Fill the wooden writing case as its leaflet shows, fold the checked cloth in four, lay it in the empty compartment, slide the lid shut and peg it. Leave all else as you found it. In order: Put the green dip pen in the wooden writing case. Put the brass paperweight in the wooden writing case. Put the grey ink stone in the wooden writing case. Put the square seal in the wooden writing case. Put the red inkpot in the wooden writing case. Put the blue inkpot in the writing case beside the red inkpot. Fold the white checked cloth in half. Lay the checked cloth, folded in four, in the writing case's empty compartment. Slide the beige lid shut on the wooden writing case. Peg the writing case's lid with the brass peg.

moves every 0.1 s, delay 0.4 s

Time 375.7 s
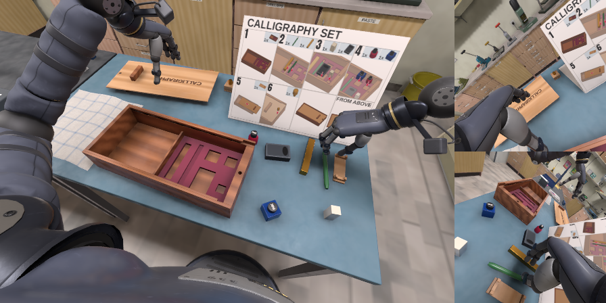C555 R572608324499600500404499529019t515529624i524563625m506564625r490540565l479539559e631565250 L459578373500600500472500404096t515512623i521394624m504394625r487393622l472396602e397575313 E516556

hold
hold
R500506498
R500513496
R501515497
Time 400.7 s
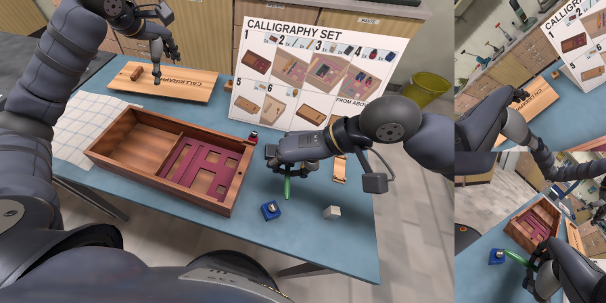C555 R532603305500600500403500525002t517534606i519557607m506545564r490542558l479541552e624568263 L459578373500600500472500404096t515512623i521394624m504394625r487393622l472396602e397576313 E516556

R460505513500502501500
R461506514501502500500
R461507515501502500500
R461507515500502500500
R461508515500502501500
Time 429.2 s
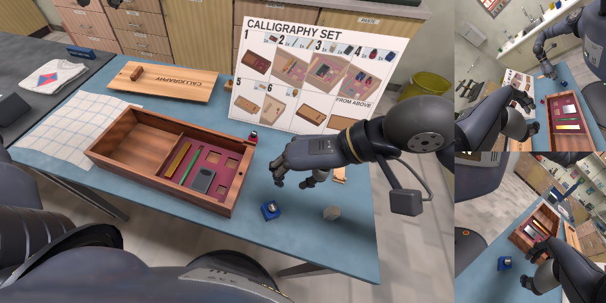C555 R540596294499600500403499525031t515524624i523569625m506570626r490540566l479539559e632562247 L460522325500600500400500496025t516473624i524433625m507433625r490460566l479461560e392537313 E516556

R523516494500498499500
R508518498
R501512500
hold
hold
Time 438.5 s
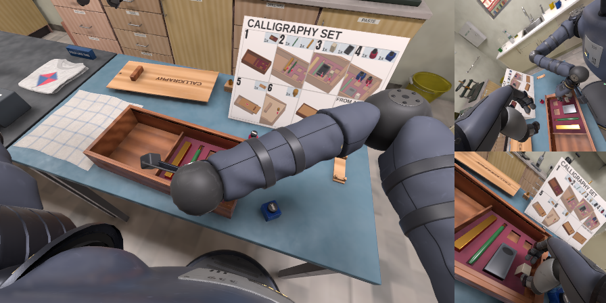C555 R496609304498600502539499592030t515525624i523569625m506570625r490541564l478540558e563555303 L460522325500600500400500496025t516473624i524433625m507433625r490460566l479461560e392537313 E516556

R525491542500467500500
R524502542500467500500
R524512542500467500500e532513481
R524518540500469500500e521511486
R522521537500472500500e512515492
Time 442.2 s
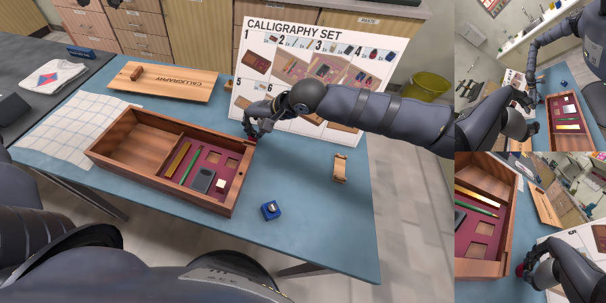C555 R520616347500600500431500572012t515534624i524560625m506562625r490540560l479540554e605557287 L460522325500600500400500496025t516473624i524433625m507433625r490460566l479461560e392537313 E516556

R479463504498472496500
R478468500498470496500t502515495r499501499e470487517
R480475492498469496500e473491514
R483482483499470496500e479494510
R486490475500470496500t502514495r500502499
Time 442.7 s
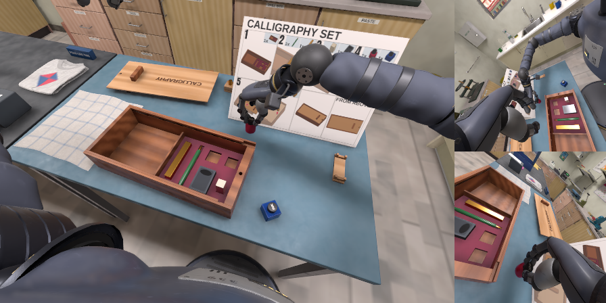C555 R515598348504600498415504552013t515533624i523560625m506562625r490541557l478541551e597549292 L460522325500600500400500496025t516473624i524433625m507433625r490460566l479461560e392537313 E516556

R488498467500470495500
R489503461500470495500
R491513461500473496500
R493526468500479497500t502516495i499491497m499493497e495511502
R496533479500486498500
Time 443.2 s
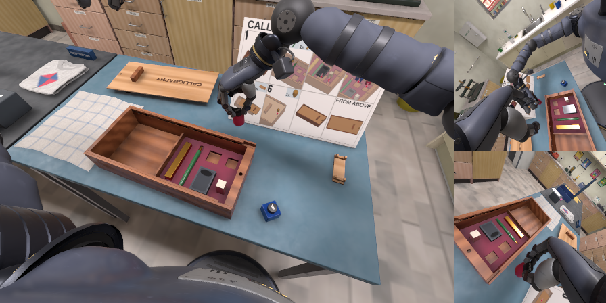C555 R506589342512599500401512504012t515534624i523560625m506562625r490542556l478542551e588546297 L460522325500600500400500496025t516473624i524433625m507433625r490460566l479461560e392538313 E516556

R499534491
R500530498
R500525500
R500516500
R500506500t502514495
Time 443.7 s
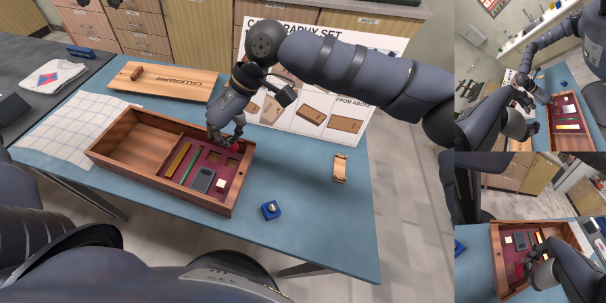C555 R502599324517598508410518460012t515534624i524560625m506562625r490543556l478542551e584553298 L460522325500600500400500496025t516473624i524433625m507433625r490460566l479461560e392537313 E516556

hold
hold
R501499500499500499500
R502500499498500499500
R502503499
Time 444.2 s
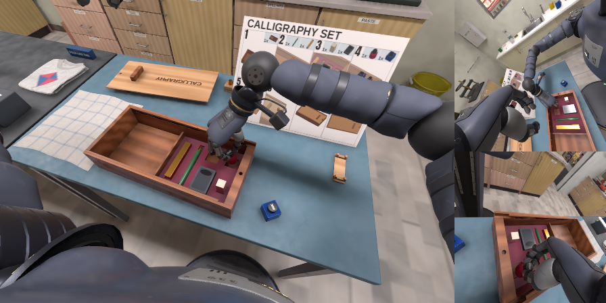C555 R502608324517598507410518460012t515534624i524560625m506562625r490543556l478542551e584557298 L460522325500600500400500496025t516473624i524433625m507433625r490460566l479461560e392537313 E516556

R501506500499501500500
R500506500
R499505499
R498503499
R497501499499500501500
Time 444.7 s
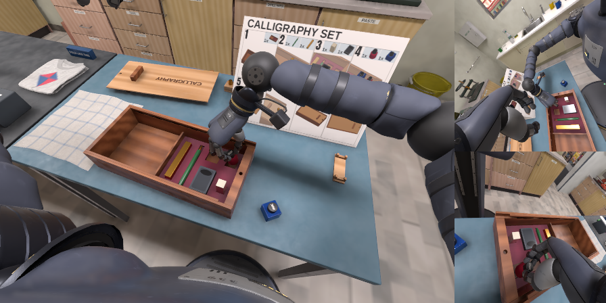C555 R503609324518598505410518460012t515534624i524560625m506562625r490543556l478542551e584557298 L460522325500600500400500496025t516473624i524433625m507433625r490460566l479461560e392537313 E516556

R499501500498500504500e502503499
R502501501497500507500
R505502501496500509500
R506502502496500509500
R504503502497500507500t502516495i498491497
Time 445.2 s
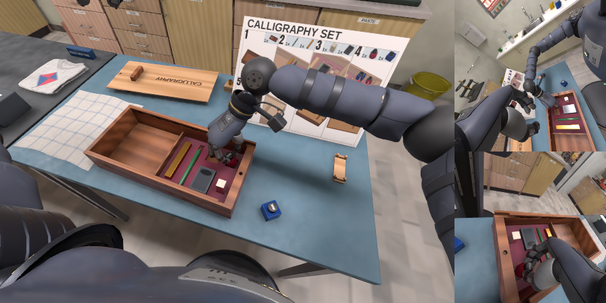C555 R502611324515599503409515460012t515534624i524560625m506562625r490543556l478542551e584559298 L460522325500600500400500496025t516473624i524433625m507433625r490460566l479461560e392537313 E516556

R503504501498500505500
R502503501
R502503501
hold
Rt501514495m501494498
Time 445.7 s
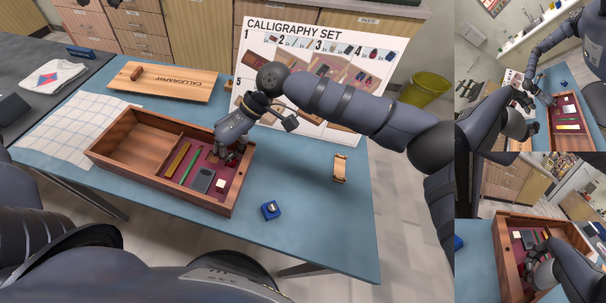C555 R503613324502600498408501460012t515534624i524560625m505562625r490543556l478542551e588564295 L460522325500600500400500496025t516473624i524433625m507433625r490460566l479461560e392537313 E516556

hold
hold
Rt501507498i499496499m500497499
Rt500501500i500501500m499500500
Rt500499500i500502500m499501500
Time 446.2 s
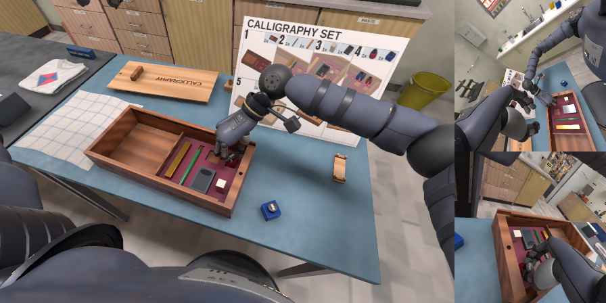C555 R504614324501600497408500460012t515534624i524559625m506562625r490543556l478542551e589566295 L460522325500600500400500496025t516473624i524433625m507433625r490460566l479461560e392537313 E516556

Rt500498500i500503500m499503500
Rt500497500i500504500m500504500
Rt500496500i500504500m500504500
Ri500504500m500502500r500499502l500499501
Rt501497500r500496503l500499503
Ri500502500m501500500r500499505l500499503
Rr500499504l501498506
Rr500500503l500500503
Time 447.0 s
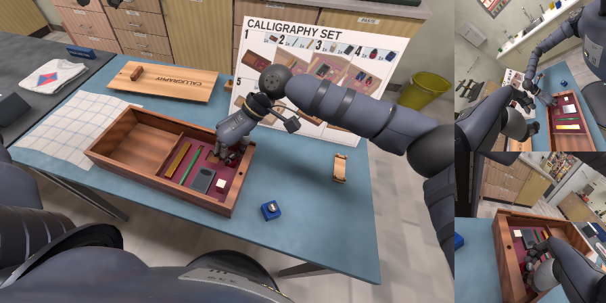C555 R504614324501600497408500460021t514530624i524564625m506567625r490543556l478542551e589566294 L460522325500600500400500496025t516473624i524433625m507433625r490460566l479461560e392537313 E516556

Rr500500502l500500503
Rr500500502l500500502
Rr500500502
Rr500500502
R500493499t500497500i500503500m500503500r500500502l501500501
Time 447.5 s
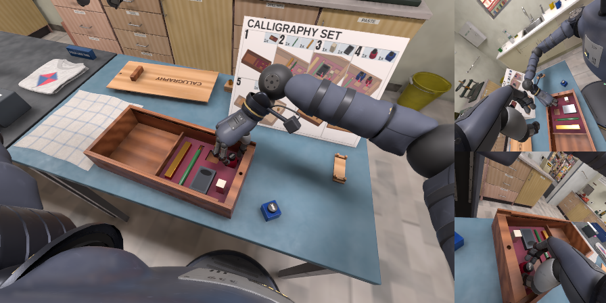C555 R504614324501600497408500460025t515527624i524567625m506567625r490541561l478539557e589566295 L460522325500600500400500496025t516473624i524433625m507433625r490460566l479461560e392537313 E516556

R501480499500499500500r500500502
R511474494501497500500
R526479483501493501500e524488490
R533486471501491501500
R531493460500493500500
R526497454500495500500
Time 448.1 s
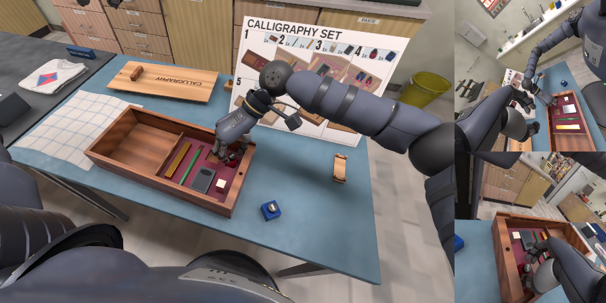C555 R504610324501600498409500459029t515525624i524569625m507569625r490541565l479539559e589564295 L460522325500600500400500496025t516473624i524433625m507433625r490460566l479461560e392537313 E516556

R524498452500496500500
R522499454500497500500e531499473
R521500458500497500500e527498474
R515505469e517502481
R507514485499499500500e507507490
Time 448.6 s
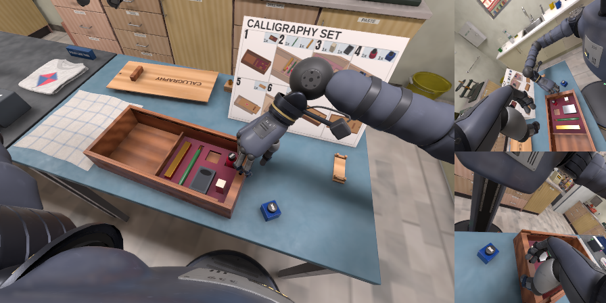C555 R520603305500600500415500448031t515524624i524570625m507570625r490541565l479539559e609562282 L460522325500600500400500496025t516473624i524433625m507433625r490460566l479461560e392537313 E516556

R502515497
R500508501
hold
hold
R500509499
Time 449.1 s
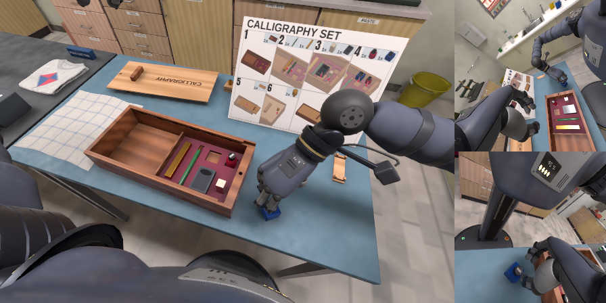C555 R527606289500600500417500445031t515524624i524570625m507570625r490541565l479539559e617563274 L460522325500600500400500496025t516473624i524433625m507433625r490460566l479461560e392537313 E516556

R500518499500501500500
R500520499
R500516500
R500509499
hold
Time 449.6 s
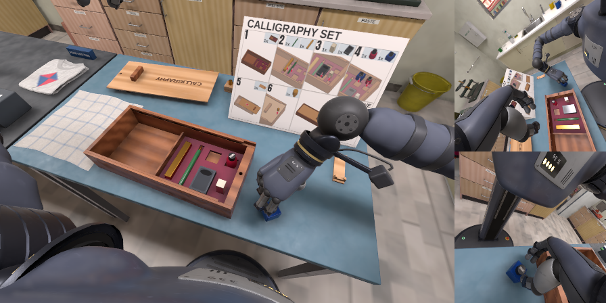C555 R527609289500600500416500445031t515524624i524570625m507570625r490541565l479539559e617564274 L460522325500600500400500496025t516473624i524433625m507433625r490460566l479461560e392537313 E516556

hold
R500500500
Rt500504500i500496500m500496500
Rt500507500i500492500m500492500
Rt501511498i499495499m500495499r500500499l500500499
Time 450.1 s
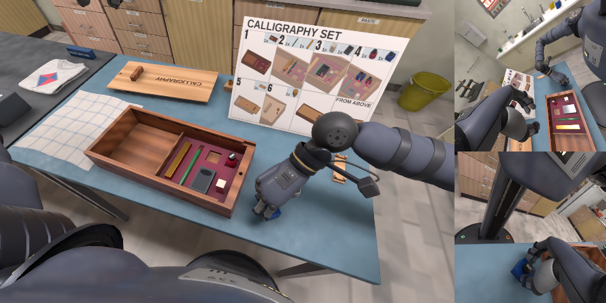C555 R527616289500600500416500446031t515524624i524570625m507570625r490541565l479539559e617568272 L460522325500600500400500496025t516473624i524433625m507433625r490460566l479461560e392537313 E516556

Rt500501500i500497500m500498500r500500501l500499500
Rt500502499i499498499m500498499
Rt501518494i499489497m499489496r500500499l500500499
Rt504534485i497482493m499482492r500500497l501500497
Rt505540479i497479491m499480490
Rt505538480i497480492r500500497l501501497
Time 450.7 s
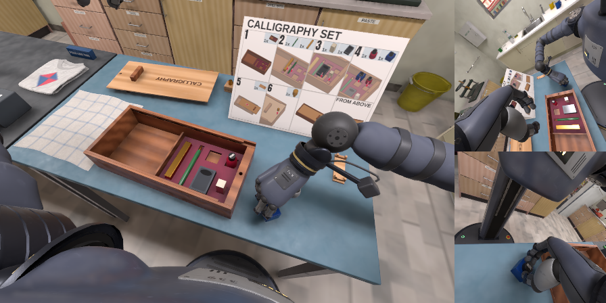C555 R527616289500600500416500446019t516531624i524565625m507565625r490541565l479539559e617568272 L460522325500600500400500496025t516473624i524433625m507433625r490460566l479461560e392537313 E516556

Rt505538480m498479490r500500497
Rt505537481m497479490l501501498
Rt504534483i496482493m497481491r500500497l500500498
Rt504531486i496484494m498482492l500500498
R500498500t503527489i496486495m498484493r500501497l500500498
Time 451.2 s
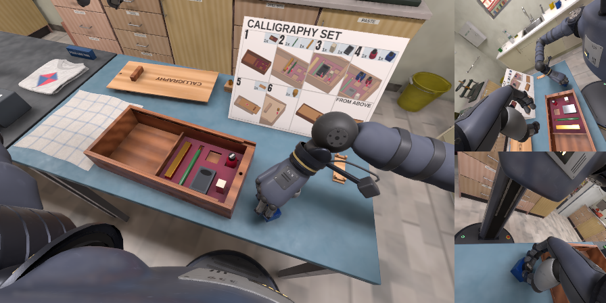C555 R527616289500600500416500446014t515533623i524561624m508563625r490540563l479539556e617568272 L460522325500600500400500496025t516473624i524433625m507433625r490460566l479461560e392537313 E516556

R500486500t503525490i497488496m500486494l500501498
R498473502501501500500t502521492i498489496m501488495r500501498
R491463510501505499500t501515495i499492497m500492496r499501498e495478512
R482460518501509499500l500501499e488474519
R474465526502513498500i499493498r499501499
